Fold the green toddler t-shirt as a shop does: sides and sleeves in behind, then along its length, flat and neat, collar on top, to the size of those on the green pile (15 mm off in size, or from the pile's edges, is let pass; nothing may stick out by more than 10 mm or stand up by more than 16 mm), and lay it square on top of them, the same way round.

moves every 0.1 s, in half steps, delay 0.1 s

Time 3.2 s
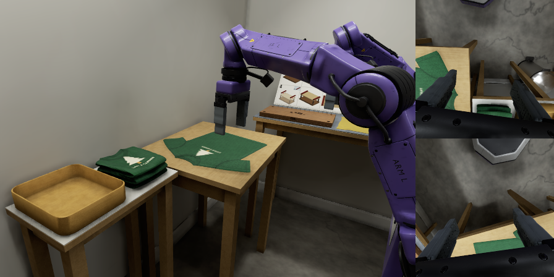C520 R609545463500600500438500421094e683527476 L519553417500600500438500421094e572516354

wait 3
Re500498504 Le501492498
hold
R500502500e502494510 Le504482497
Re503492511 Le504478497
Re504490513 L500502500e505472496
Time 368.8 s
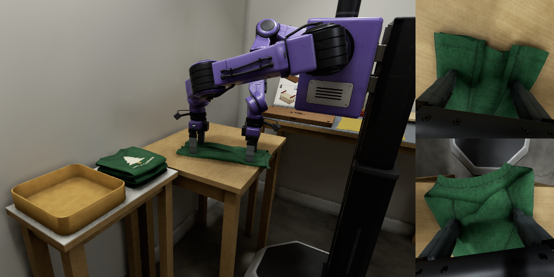C520 R549605488501600501468501405094e562485539 L493605506500600500530500595094e502521428

R498502456500528500500e490520481 L521502511500530500500
R498502465500522500500 L518502509500522500500
R497502476 L514502507501516498500
L509502505
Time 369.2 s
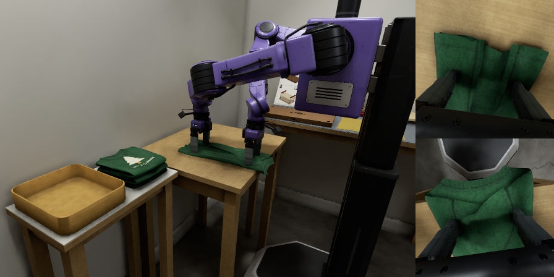C520 R549605481501600501453501412094e560487535 L496605507500600499546501589094e502522429

hold
hold
R499502497500500500500
hold
hold
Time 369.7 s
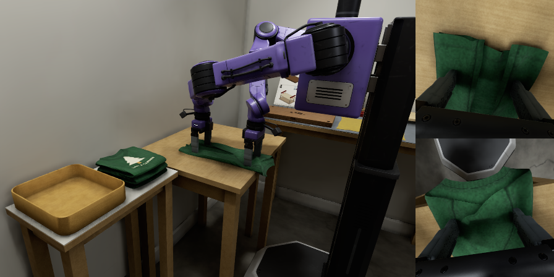C520 R549605479501600501450501413094e560488534 L497605508500600500549500587094e502522429

R498502499
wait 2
R498494499 L502494501
R498484499498500499500 L502486501
R498476499497500501500 L500478500
R499474497 L498476499
R501480498 L500482500
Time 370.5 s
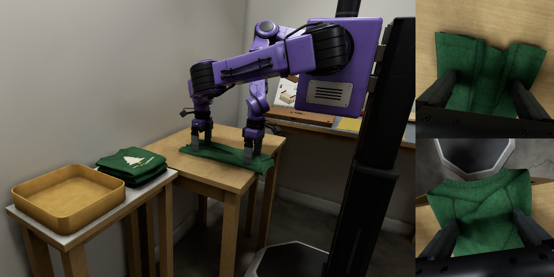C520 R548603479501600501450501413094e560486535 L497604508501600500549500587094e502521429

hold
L500496500
hold
hold
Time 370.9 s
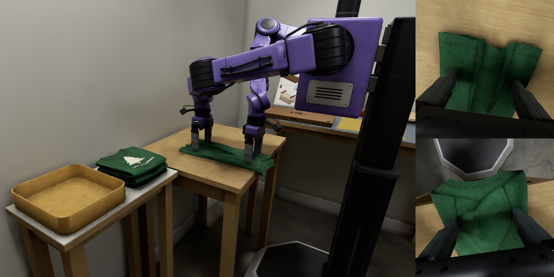C520 R549600479500600500450500413094e561484535 L497602508501600500549500587094e501519429

hold
hold
R499494506499496502460 L498496499500496500460
R497490514499490502460 L495492497500490500460
R493480526500482500464 L490484497502482501460
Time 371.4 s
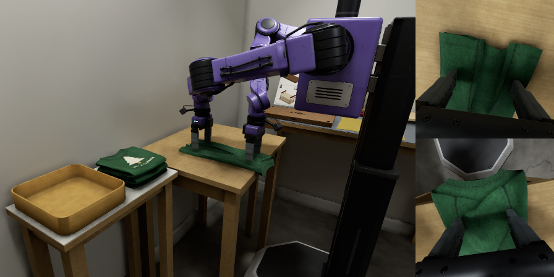C520 R548600479500600500451500413059e561484535 L497601508501600500548500588077e501519429

R492474537500476500500 L488478496502476501476e494492490
R488468545500470500500 L485474494503468499500e492490489
R484464553500466500500 L483470494501464498500e493490487
R480464557500464500500 L481470493501460498500
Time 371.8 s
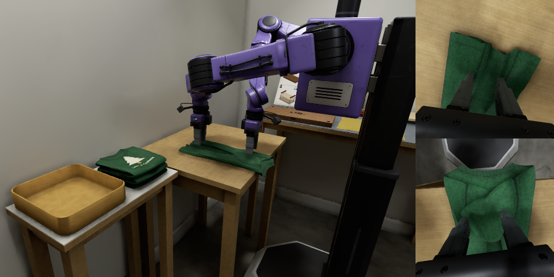C520 R547596485500600500463499407054e564481540 L495598507500600501536499593038e500518427

R477466558501462498500e536488561 L479472493501458498500
R472472558501462498500 L479476493502458496500
R469478556501462498500 L479482493502458496500
R464486553500462500500 L478488491502458496500
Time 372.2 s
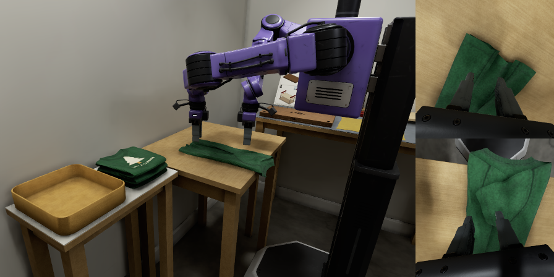C520 R543591494500600500483500402038e569479549 L492594506501600502514498599038e499515425

R459492553497460501500 L478492491501458498500
R454498550497460501500e524524541 L478496491502458496500
R448500552497460501500 L478498491500458496500
R446502553496460503500 L476500490500458496500
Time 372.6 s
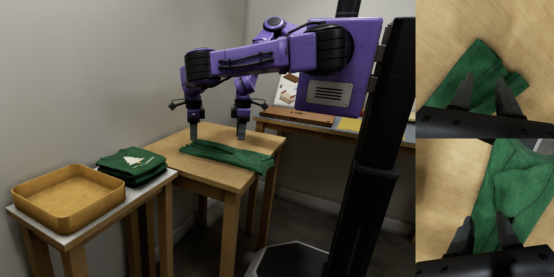C520 R537590502500600498504498400038e573481556 L488592505503600503491497600038e498513424

R443502554496460503500 L476500490500460496500e498502495
R439502556496458503500 L477500488500460496500e498502490
R439502556496458503500 L479500489500458496500e498502490
R438504556496458503500 L479500489500458496500
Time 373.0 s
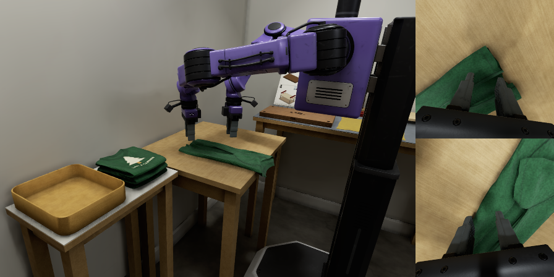C520 R528590511499600496526497404038e576485561 L485592503504600504469497595038e498513422

R439504554495460502500 L480500492500458496500
R438504551495460502500e503540511 L480500494500458496500
R439504548495460502500e501542507 L482500495499460493500
R440506543495460502500e496542500 L483502498499460493500
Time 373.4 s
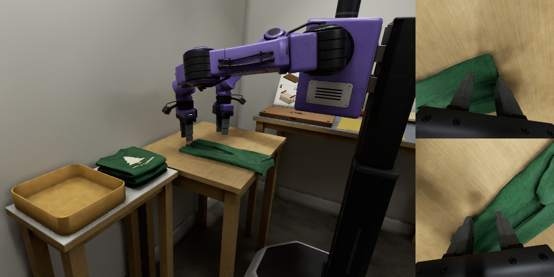C520 R518590520500600494547494412038e578491564 L481593502506600505448499586038e498513421

R438508538495458502500e488540492 L485504499497462494500
R434512531494458503500e482542486 L487506500497462494500
R433514526494458503500e478548477 L488508498497462494500
R434520520495458502500 L489514499495462493500
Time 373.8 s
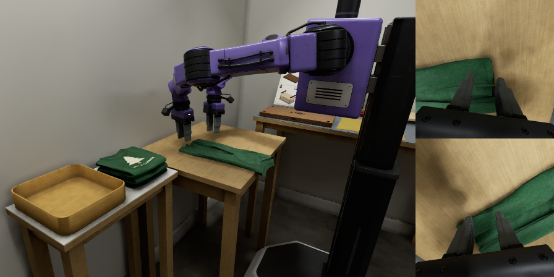C520 R509592526501600490565492425038e576498563 L479593502508600505432502573038e498513422

R432520514495460502500 L489516499495464493500
R434520511496462503500 L491516500497466494500
R440520507496466503500 L493514501497470494500
R453516505496472503500 L495512502497476496500
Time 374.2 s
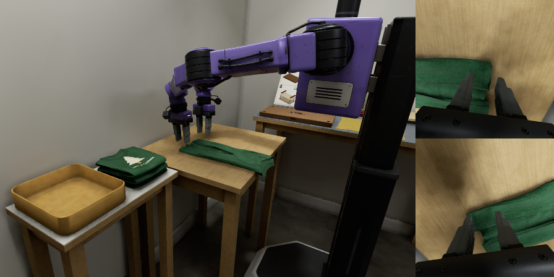C520 R498595529502599488580491441038e571506557 L477596502511599505419506558038e499513424

R465512502496478503500 L496510503497482496500
R477506501 L499506502499488497500
R488504501
hold
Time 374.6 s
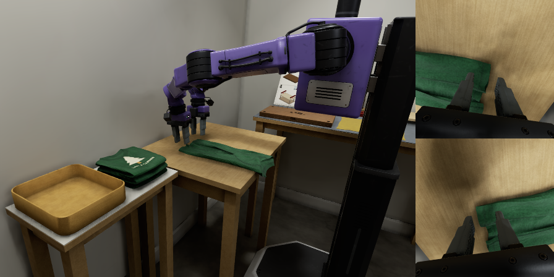C520 R493597529503599486586490450038e568511551 L477597502513599505414509550038e499514426

hold
hold
R500502500 L498502499
R498506499 L498506499
R497510501 L498510499
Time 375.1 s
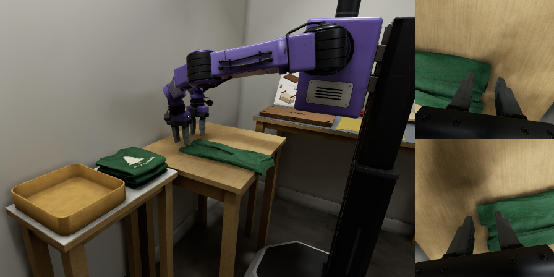C520 R492597529503599486587491451038e567511550 L477597502513599505413509549038e499514426

R496514500 L497514501
R496518500 L497518501e505516507
R494522499 L497522501e506518505
R496524500 L498524499e506518505
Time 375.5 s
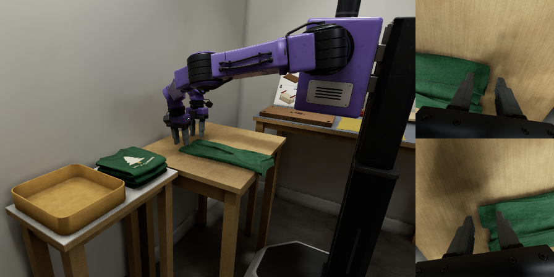C520 R491599529503599486587491451038e567512549 L476600502513599505413509549038e500515427

R496524500 L498524499e506516505
R498522499 L498522499
R498520499 L497520501
R500516500 L500518500
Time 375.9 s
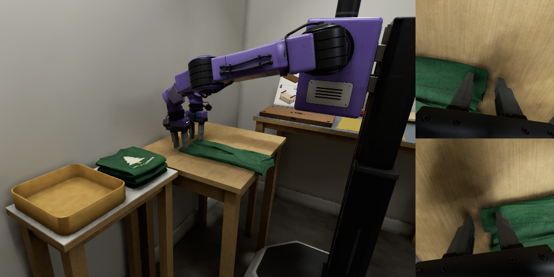C520 R491603529503599486587491451038e566515546 L476603502513599505413509549038e501518428

R500514500 L500514500
hold
R500504500
hold
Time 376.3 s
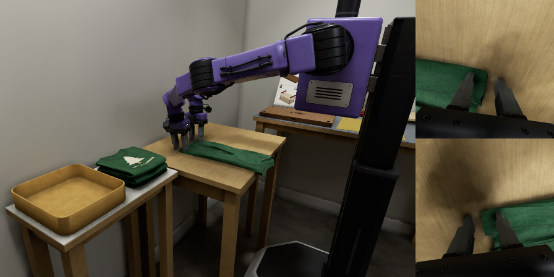C520 R491605529503599486587491451038e566517545 L476605502513599505413509549038e501519429

hold
R500500500503500495497 L502500501494500499497
R503500499503500490500 L503500499490500497500
R504502497503498490497 L503500499490500497497
L504500497
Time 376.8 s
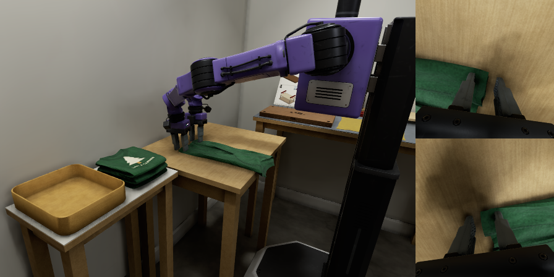C520 R491605529506599487586489451032e565517543 L476605502514599502413511549033e502520430

R504500497502500496497 L504500497497500501497
R505500498 L505500498
R505500498501500498497 L504500497499500502497
R505500498 L504500497
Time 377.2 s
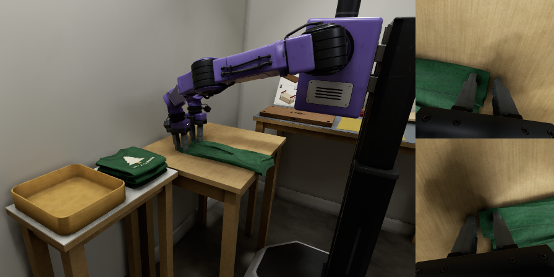C520 R492605529508599488586487451026e564518541 L477605502514599500413512549027e502519431

R504500497502500501497 L504500497500500500497
R504500497 L505500498
R504500497501500503497 L505500498502500501497
R504500497
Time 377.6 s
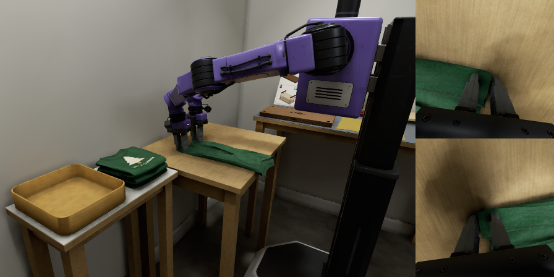C520 R492606528508599489586488451020e564517542 L477605501513599500413512548021e502519431

R504500497499500502497 L504500497502500501497
R504500497499500502500
R505500498500500504497 L504500497502500501497
L504500497503500504500
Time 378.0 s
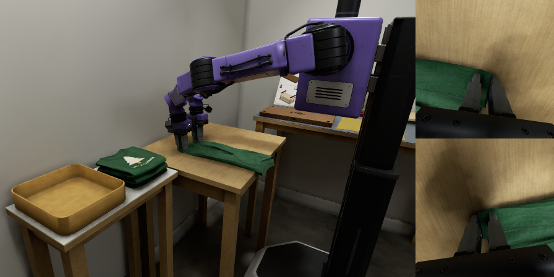C520 R493605528507599489586489451015e565516544 L478605501513599501413511549015e501519429

R505498498500500504497 L505500496503500504497
R505498496500500504500 L506500497503500504500
R504498497500500504497 L504500497504500502497
R504500497500500504500 L505498498504500502500
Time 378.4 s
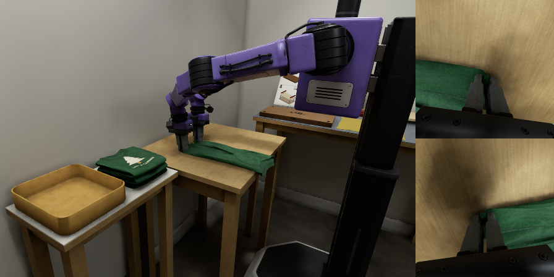C520 R493605528504599489587491451009e566515546 L479605500511599502413509549010e501518427

R503500499501500503497 L503500499504500502497
R503500499e505504507 L503500499
L500500500502500501497
hold
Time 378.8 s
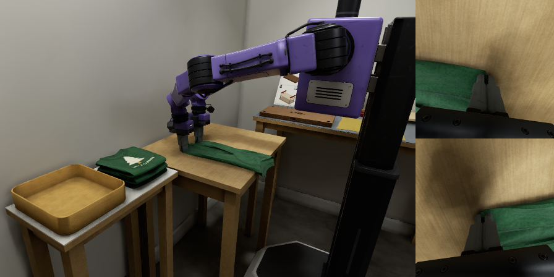C520 R494605527502599489587493451004e567514548 L479605500510599504413507549004e500518426

hold
hold
hold
R500498500499500502497 L500498500500500500505
R500492500 L500494500
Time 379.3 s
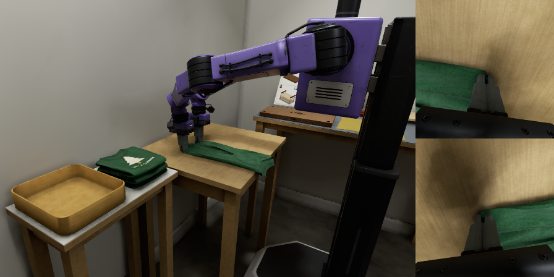C520 R494605527502599489587492451004e567515548 L479605500510599504413507549004e500518425

R500486500501500503500 L500486500501500503500
R500480500501500503505 L501480498
R503476499502500505500 L501476498503500506500
R503474499503500506500 L504474497505500507500e490488475
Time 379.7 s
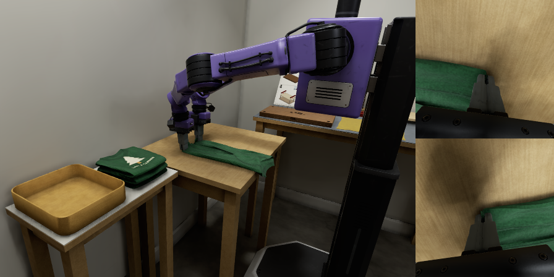C520 R494603527501599489587494451004e568513550 L479603500509599505413506549004e499516424

R506472497504500509500 L506472497507500508500
R510472494505500512500 L512472495507500508500
R513474493505500512500 L513474493507500508500
R515478492503500511500 L515478492507500508500
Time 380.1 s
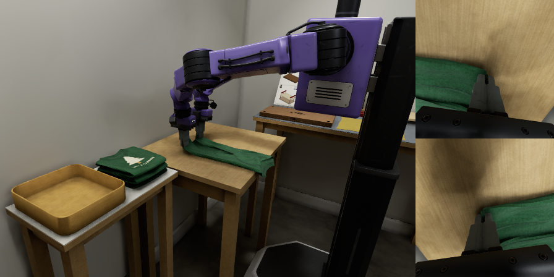C520 R495599527496600492587500451004e569509554 L480599500505600508413500549004e498514420

R513482493 L514482494
R513488493502500505500 L510486494504500505500
R508492497
R505496498 L504496497
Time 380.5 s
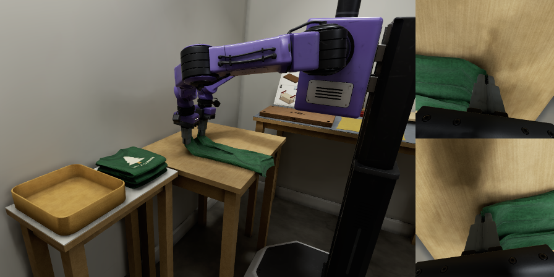C520 R497596526491599493587504451004e571505557 L482596499501599511413495549004e496511416

hold
hold
L500500500
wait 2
R501494498501500503500 L503494499501500503500
R504488497502500505500 L505488498503500506500
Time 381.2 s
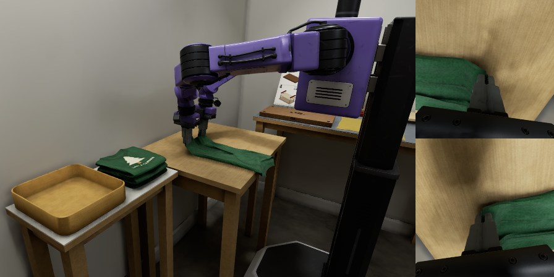C520 R497596526491599494587505451004e572504558 L482596498501599512413495549004e496511415

R509476496505500512500 L510476494505500512500
R514468494508500515500e518468523 L514468491508500515500
R519460490510500519500 L519460490509500518500
R524456488512500520500 L524456488512500520500e495474457
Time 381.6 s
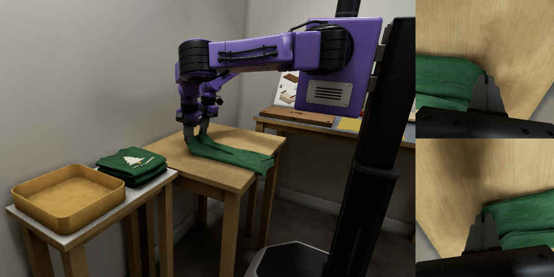C520 R498592525485599497586511451004e573501560 L484592498495599515413488549004e495508412

R527456487513500523500 L528456485513500523500e497478453
R531458484512500524500 L529456483515500523500
R532458483513500527500 L532458483516500526500
R534462482513498527500 L534460482516502526500
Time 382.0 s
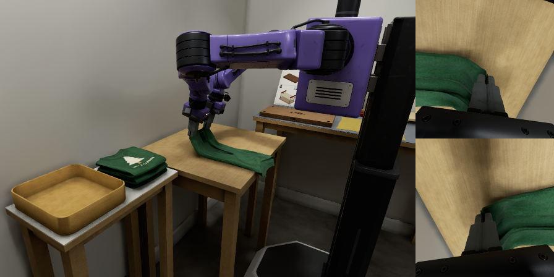C520 R503585523473596504584525452004e577493563 L488585495483596522416474547004e495504405

R534466482511498526500 L533464483515502523500
R532470483510498523500e519476512 L533470483514500521500
R526476484508500520500 L527476487511500517500
R520482488506500514500 L522484489509500514500
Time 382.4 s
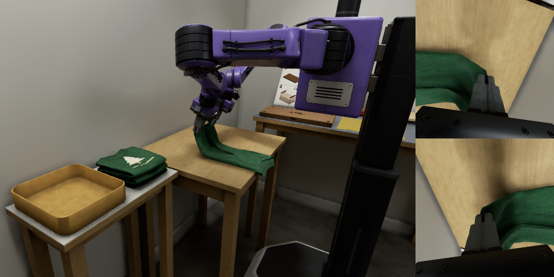C520 R508580520460591509580540455004e580486565 L493580492471591530420460545004e495502399

L513490493
R506494497502500505500
hold
hold
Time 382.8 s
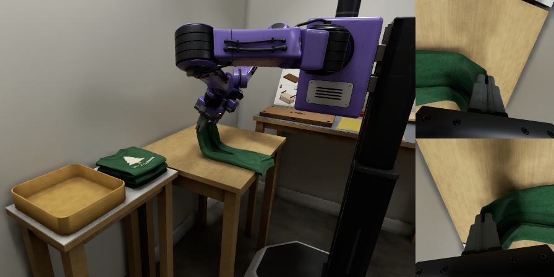C520 R510578518455589511578545456004e581485566 L495578491467589533422455544004e495501396

hold
hold
B496500500
B486500500
B471500500
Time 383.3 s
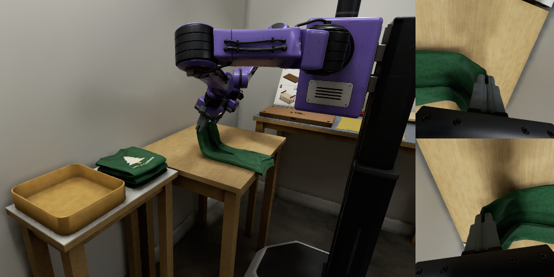C520 R510578518455589511578545456004e582485566 L495578491467589532422455544004e495501396

R506496497 B457500500
B447500500
L506496497501500503500 B442500500
B443500500
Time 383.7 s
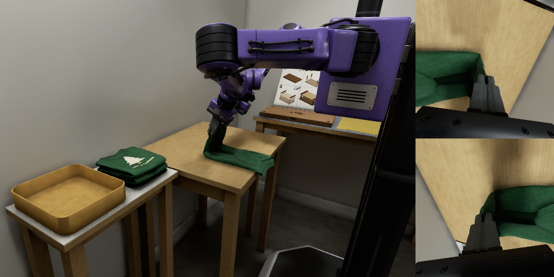C520 R524578510455589511578545456004e596485557 L510578483467589533422455544004e510501388

B450500500
B460500500
B474500500
L496502503 B489500500
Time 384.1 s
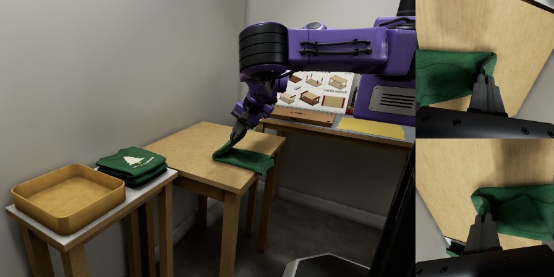C520 R544578499455588511577545456004e615485547 L529578472466588533423454544004e529501377

hold
hold
hold
hold
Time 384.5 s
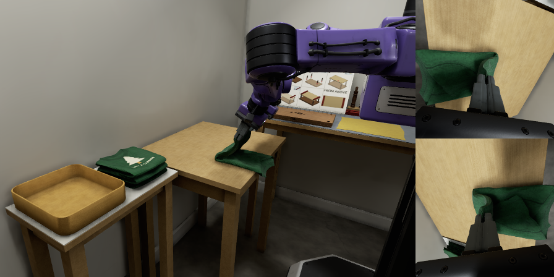C520 R546578498455589511578545456004e618485545 L531579471467589533422455544004e531501376

hold
hold
hold
hold
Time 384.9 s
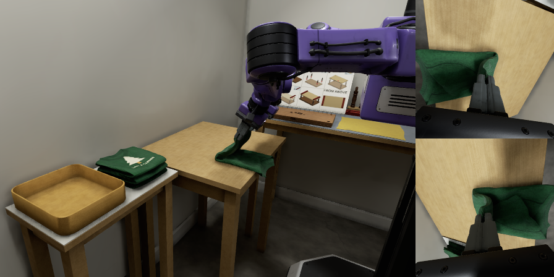C520 R546578498455589511577545456004e618485545 L531578471466588533422454544004e531501376

hold
hold
hold
hold
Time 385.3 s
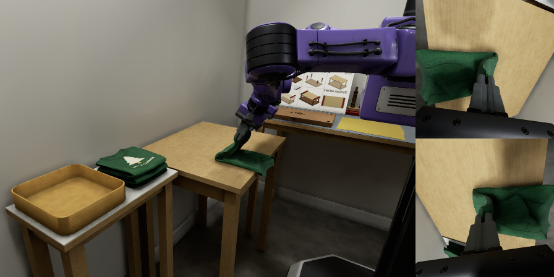C520 R546578498455589511578545456004e618485545 L531578471467588533422454544004e531501376

R504502497501500503500 L503502499501500503500
R509506496503500506500 L509506496503500506500
R514512494506500510500 L515510492506500510500
R520516492510500516500 L521516490508500515500
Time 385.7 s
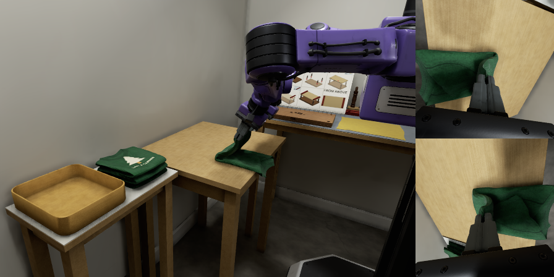C520 R546578498454588512577546456004e618485545 L531578471466588533423453543004e531502376

R524522488512500520500 L524522488510500519500
R528526485513500523500 L528526485513500523500
R531528484514500525500 L531528484514500525500
R531528484514500525500 L532528483514500525500
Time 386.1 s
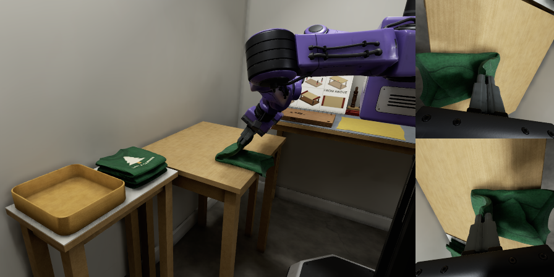C520 R550582496446583517572555459004e616488545 L535582469458583537427445541004e532505375

R532528483513498527500e486552493 L532528483514500525500
R532528483513498527500 L531528484514502525500
R530530482511498526500 L531530484515502523500
R530530482512498524500 L532530485515502523500
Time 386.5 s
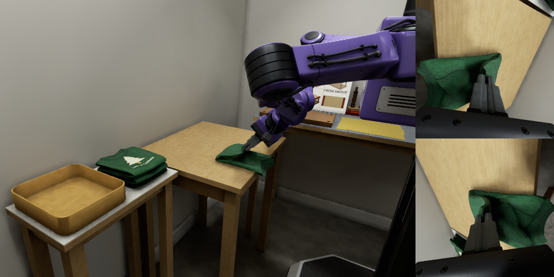C520 R555586494436573523564568464004e614495544 L539586466447573543436432536004e532511375

R529532483512498524500 L531532484515502523500e513556500
R529530483512498524500 L531532484513502523500
R528530485510500523500 L528530485512502520500e512544511
R523526485508498520500 L524526488511500517500e507530522
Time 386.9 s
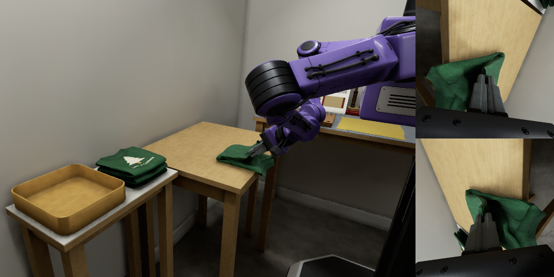C520 R559591491427562527555578469004e611505541 L544591463439562549445422531004e534519375

R520522488508500515500 L521522490511500514500e501514532
R515516492505498512500 L515516492507500513500e497504537
R510510494 L509510496e496498529
hold
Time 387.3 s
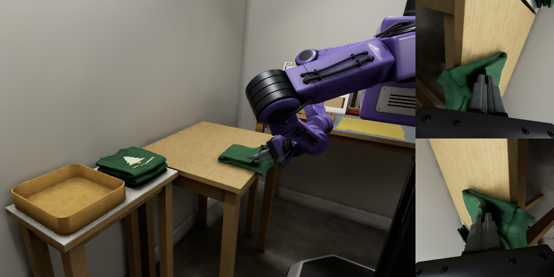C520 R562595489421554529548584473004e611513539 L548595462435554553452416527004e535523379

hold
hold
R500500500
hold
hold
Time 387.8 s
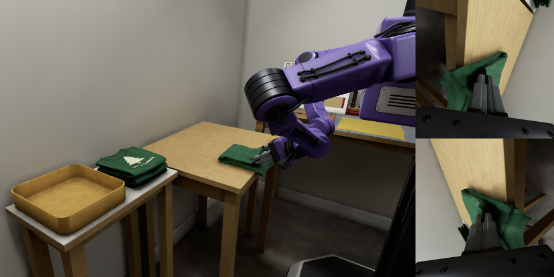C520 R563596488420553529547585474004e611515538 L548596461434553553454415526004e535523381

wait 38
R503502499 L503502499
R503504499501500503500 L504504497502500501500
R508506497503500504500 L509506496503500504500e501504512
R509508496 L512508495e500502518
R514512494502500505500 L515510492502500505500e501504525
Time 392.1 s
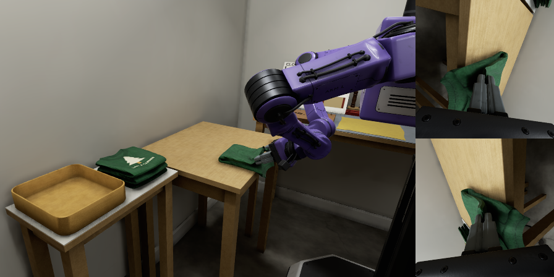C520 R564596488420552529546585475004e611515538 L549596461433552554455415526004e535523381

R517512493503500506500 L518512491503500506500e501508523
R518514491503500506500 L521514490503500506500e503512524
R519512490503500506500e497524485 L521512490e506516519
R519510490e491516482 L519512490502500505500e506516514
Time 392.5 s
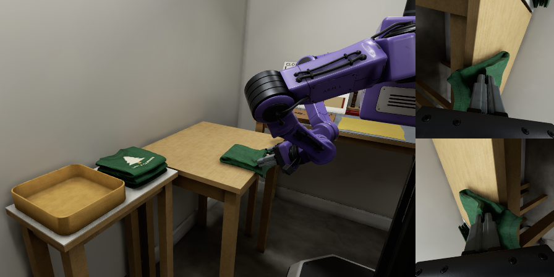C520 R566598487418549530543587476004e611519537 L552598460432549555457413524004e535524385

R519510490503500504500e490510481 L518508491e506514510
R515508492e492510485 L515508492e503510511
R513504493 L513506493e503504513
L507504495502500501500e501500512
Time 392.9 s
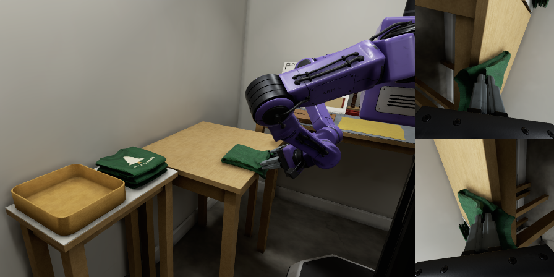C520 R569600486417547531541588477004e610522535 L554600458431547555459412524004e536526387

R504500497 Le500498509
hold
hold
hold
